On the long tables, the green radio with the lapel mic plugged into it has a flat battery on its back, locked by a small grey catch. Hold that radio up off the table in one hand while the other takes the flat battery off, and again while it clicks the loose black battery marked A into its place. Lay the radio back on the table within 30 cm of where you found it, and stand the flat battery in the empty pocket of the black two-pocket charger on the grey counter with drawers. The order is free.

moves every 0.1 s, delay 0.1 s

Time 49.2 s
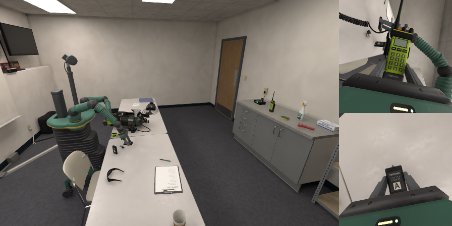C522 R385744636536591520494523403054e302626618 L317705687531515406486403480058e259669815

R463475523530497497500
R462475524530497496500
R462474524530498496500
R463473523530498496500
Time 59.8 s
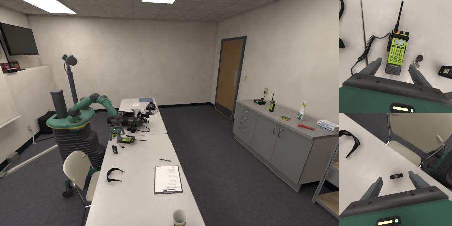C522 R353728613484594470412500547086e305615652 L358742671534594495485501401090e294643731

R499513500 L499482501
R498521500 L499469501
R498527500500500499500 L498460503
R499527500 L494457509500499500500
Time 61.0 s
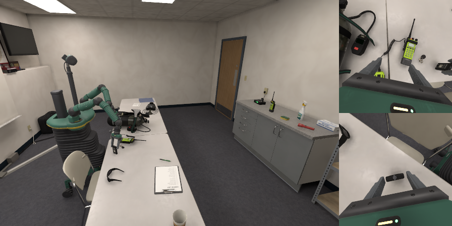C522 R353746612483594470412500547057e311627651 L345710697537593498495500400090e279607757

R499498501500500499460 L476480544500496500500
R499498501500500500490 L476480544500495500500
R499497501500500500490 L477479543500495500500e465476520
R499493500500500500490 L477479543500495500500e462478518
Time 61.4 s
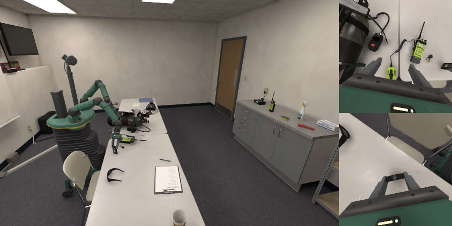C522 R353746612483594470412499547054e311627651 L335702715538592501501500400090e264595766

R499486500 L476480544500495500500e459479515
R499472501 L476479544500495500500e456480511
R498459501 L476479544500495500500e455482507
R497453503500497500500 L476479543500496500500e455485505
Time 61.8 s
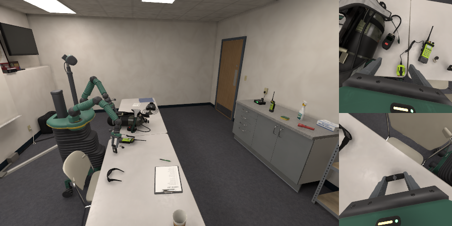C522 R353739612484594470412500547054e308620652 L326693732539592503508500400090e245586770

R497454505500494500500 L477480542500496499500e456490507
R495462511499488500500 L477480542500495499500e459497516
R492470516499482500500 L477480542500495500500e462504528
R490475521499477499500 L478479542500496500500
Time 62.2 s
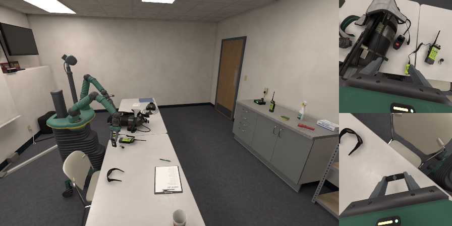C522 R352722615488594468406500535054e300607655 L317686749540592506514500401090e227584777

R489477524499475499500 L479480540500496499500
R489479525499474500500 L483484531500497499500
R489479524499473500500 L488489521500498500500
R490480524499473500500 L494493511
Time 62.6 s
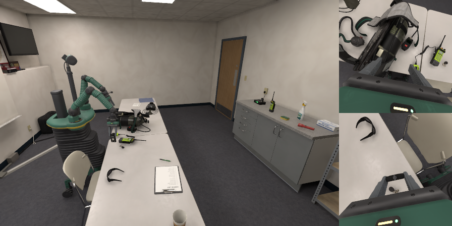C522 R348713625502594465400502499054e288595659 L309679764540591507519500402090e214589788

R490480524499473500500 L498496503501499500500
R489480524500473500500
R489480524500473500500
R489479524499473500500
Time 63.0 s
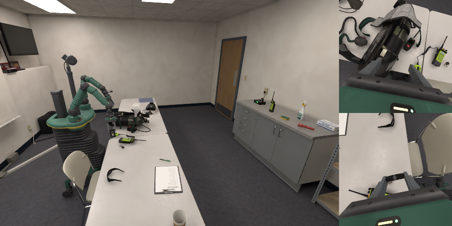C522 R344705635517593468409502460054e274587659 L309678766540591508520500402090e214589788

R489479525499473499500
R489480525499473499500
R488480525499473500500
R488480526499473500500
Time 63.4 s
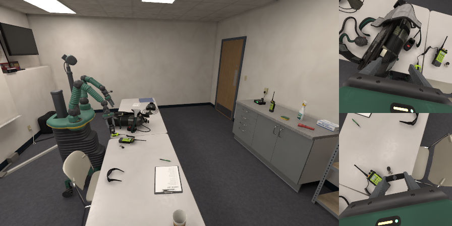C522 R340697646529592475432502427054e260581657 L309678766540591509520501402090e214589788

R488480526500473500500
R488480526500473500500
R488479526500473500500
R488479526499473499500
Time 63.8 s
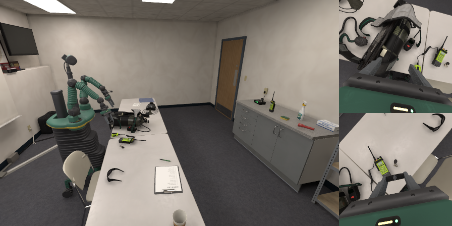C522 R335689657537592488466502406054e247579654 L309678766540591509520501402090e214589788

R488480526499473499500
R488480526500474500500
R488481524500475500500
R491485519500480500500
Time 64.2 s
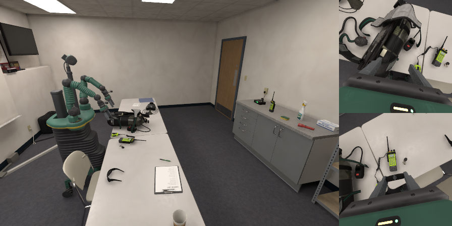C522 R330681668540592502504500400054e236578651 L309678766540591509520501402090e214589788

R493490512500487500500
R496494506500494500500
hold
R499498500501500500500
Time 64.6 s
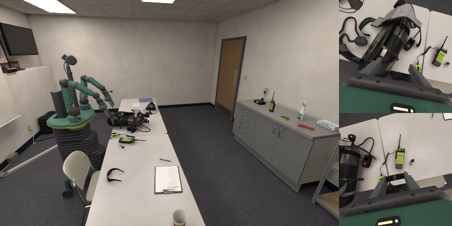C522 R328678673539592508520500402054e234578650 L309678766540591509520501402090e214589788

hold
hold
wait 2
R499498498 L499499499
R500499497
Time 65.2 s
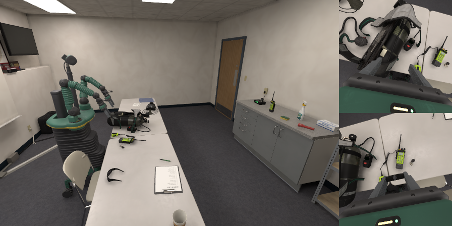C522 R328678673539592509520501402054e234578650 L309678766540591508520500402090e214589788

hold
hold
hold
hold
B499505500
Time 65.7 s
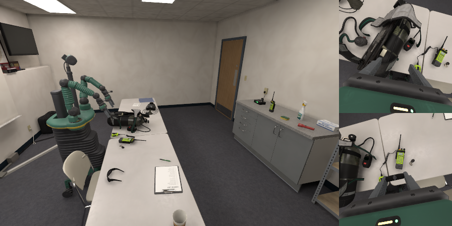C522 R328678672539592509520501402054e235578650 L309678766540591509520501402090e214589788

B499513500
B498522500
B497530500
L497500506 B496537499
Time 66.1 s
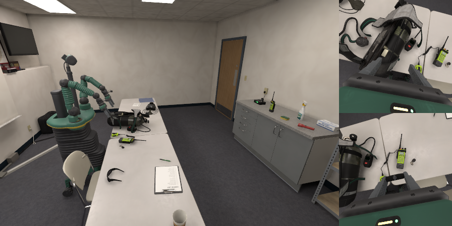C522 R327679675539592509520501402054e233578655 L308678769539591509520501402090e212589793

B496544499
B496550500
B495555500
B494559499
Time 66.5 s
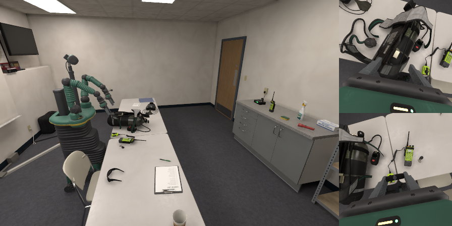C522 R320679698539592509520501402054e226578679 L301678791540591509520501402090e205589817

B494563499
B494567499
B494569500
B494570500
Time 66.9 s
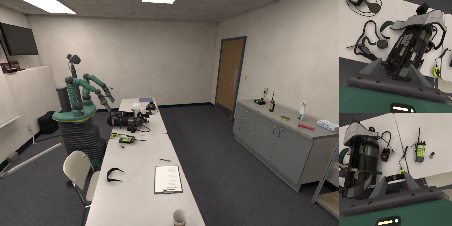C522 R312679725539592509520501402054e217578707 L293678818540591509519501402090e197589845

B493570499
B493569499
B494567499
R498498499 B494564500
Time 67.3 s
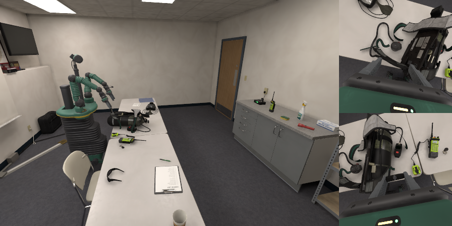C522 R303678754539592508520501402054e208578736 L284678848540591508519500402090e189588874

B494560500
B495555499
B496550499
L500498496500500500500 B496544500
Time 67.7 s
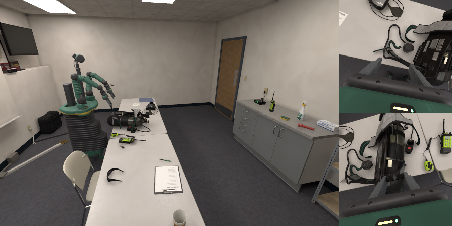C522 R295678780539592508519500402054e201578760 L277678873540591508519500402090e182588897

L500498497 B496537500
B497530500
B498522500
B499514500
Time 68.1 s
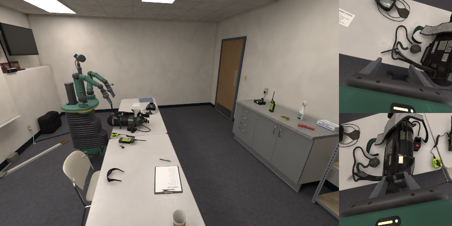C522 R291678794539592508519500402054e197578773 L272678888540591507519500402090e178588911

hold
B500502500
B500504500
B500509500
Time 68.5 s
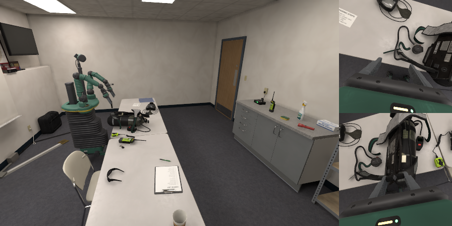C522 R290679796539592508519501402054e197578775 L272678889540591508519500402090e177588913

B500514499
R498497505499499499500 B500518499
R498497505 B500521500
B500524500
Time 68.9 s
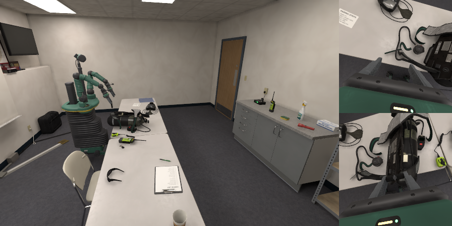C522 R289679802540591509520501402054e195578782 L271678895540591508519500402090e175589920

B500528500
B500531500
B500534499
B500538499
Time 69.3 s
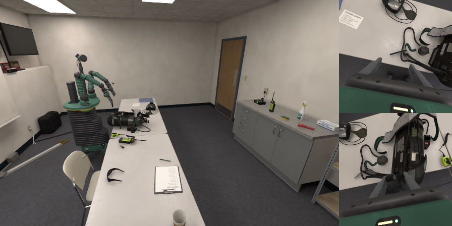C522 R287679814540591509520500402054e192578795 L268678908540591508519500402090e173589934

B500542500
B500545500
B500548499
B500551499
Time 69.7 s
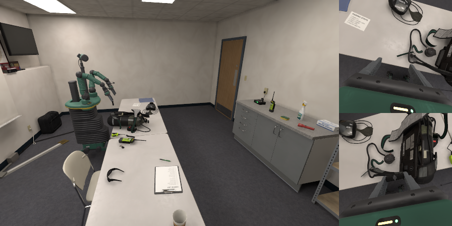C522 R283679833540591508520500402054e188578815 L265678926540591508519500402090e169589953

B500554500
B500556500
B500559499
B500561499
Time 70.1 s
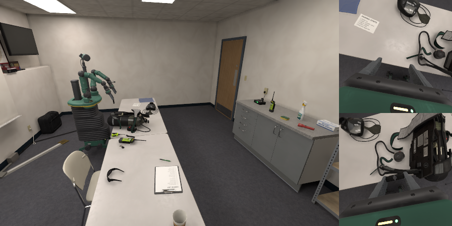C522 R279679856540591508520500402054e184578839 L260678950540591508519500402090e165589977

B500564499
B500566499
B500567499
B500568500
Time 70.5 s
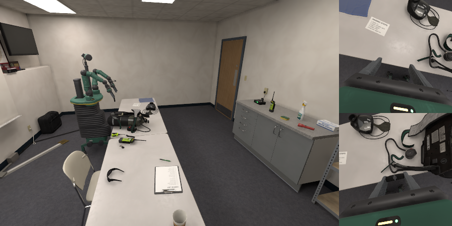C522 R274679880540591508519500402054e179578860 L256678974540591508518500402090e161589998

B500570500
B500572499
B500573499
B500574499
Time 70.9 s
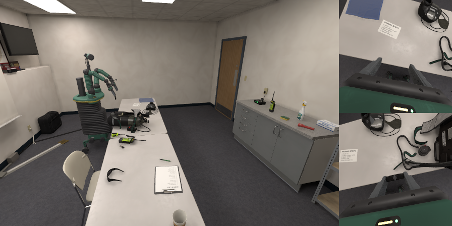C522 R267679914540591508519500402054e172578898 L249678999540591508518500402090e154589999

B500575499
B500575499
B500575499
B500575499
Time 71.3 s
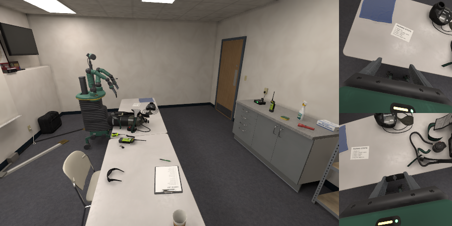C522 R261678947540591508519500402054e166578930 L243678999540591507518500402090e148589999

B500575499
B500575500
B500574500
B500574499
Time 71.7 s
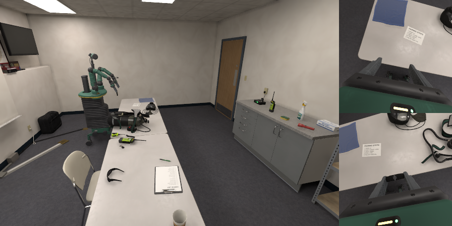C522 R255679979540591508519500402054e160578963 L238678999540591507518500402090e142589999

B500573499
B500572499
B501570499
B501569499
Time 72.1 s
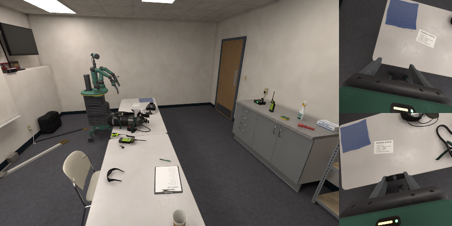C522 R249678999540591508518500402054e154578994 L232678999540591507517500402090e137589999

B500567499
B499565499
B500563500
B500561500
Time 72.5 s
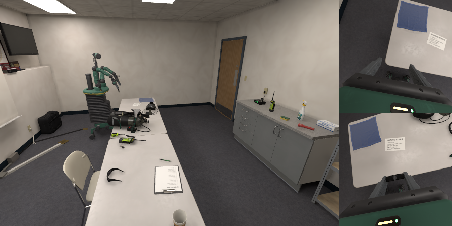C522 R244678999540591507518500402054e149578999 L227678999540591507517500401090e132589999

B500559499
B500556499
B500554500
B500551500
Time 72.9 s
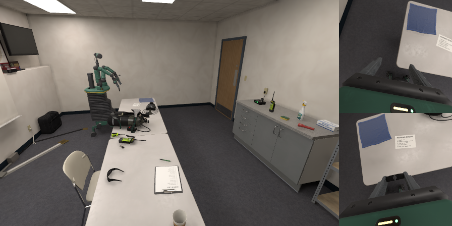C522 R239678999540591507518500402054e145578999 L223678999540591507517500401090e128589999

B500548499
B500544499
B500541500
B500538500
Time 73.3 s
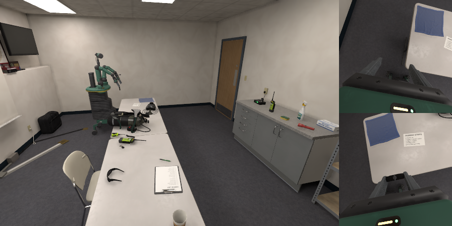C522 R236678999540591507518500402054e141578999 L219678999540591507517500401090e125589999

B500535499
B500532499
B500528500
B500524500
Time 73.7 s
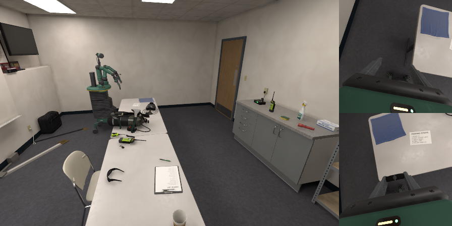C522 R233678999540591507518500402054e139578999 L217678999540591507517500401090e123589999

B500520500
B500517500
B500513500
B500509500
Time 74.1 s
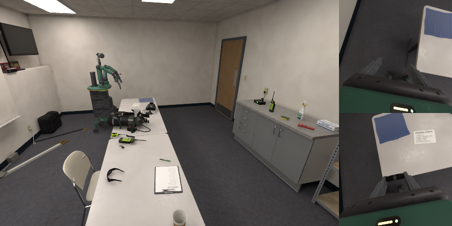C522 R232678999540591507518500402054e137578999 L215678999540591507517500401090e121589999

B500505500
B501502500
B506505500
B513511500
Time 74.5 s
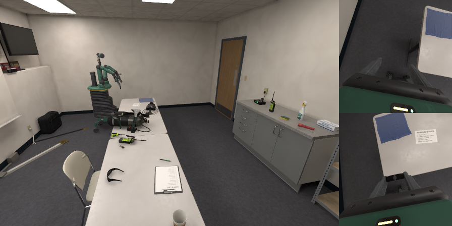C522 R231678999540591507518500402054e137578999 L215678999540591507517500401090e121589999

B520519500
B527526500
B534532499
B540536499
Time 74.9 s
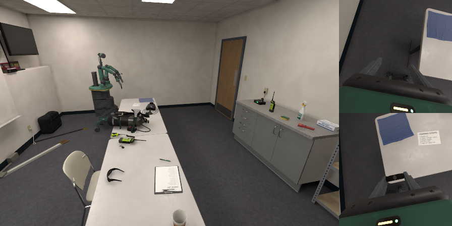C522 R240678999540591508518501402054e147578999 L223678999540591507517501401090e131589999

B544540500
B546542500
B548544500
B549545500
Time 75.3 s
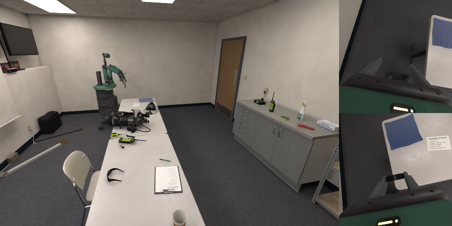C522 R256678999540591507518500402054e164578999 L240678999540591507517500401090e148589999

B549545500
B548544500
B545541500
B541538500
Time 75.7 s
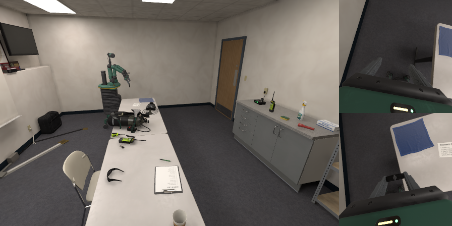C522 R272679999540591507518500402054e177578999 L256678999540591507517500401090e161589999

B536533500
B530528499
B524522499
B517515500
